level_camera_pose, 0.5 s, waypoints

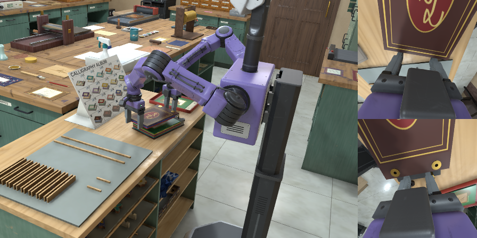R 14 733 1630, -3 100 -2, -76 -1 65, 40. L -151 732 1431, 3 100 1, 77 -1 -64, 71. Base. Camera 1614, 4 44 90, 100 -8 0
R504683657497600498424499565040 L462683608503600501577499436071 B500500500

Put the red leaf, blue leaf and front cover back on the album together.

R507682661496600496424500565040 L468682614504600504577499436071
